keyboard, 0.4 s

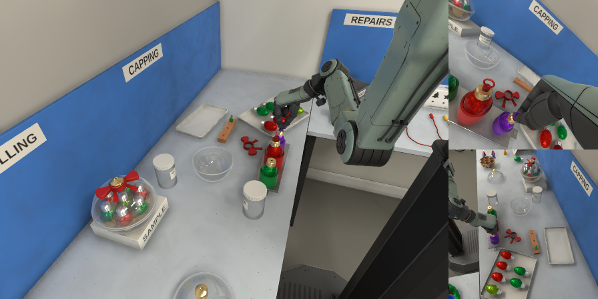R 216 586 848, -5 100 4, -91 -6 41, 0, tips 19 47 149, 23 62 150, 8 52 84, -13 49 75. Base. Camera 713, -1 64 77, 100 1 0

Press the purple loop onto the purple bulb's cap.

> d1 f1 w1 thumb -1 -6 1 index -2 6 1 middle 0 0 4 ring 0 0 4
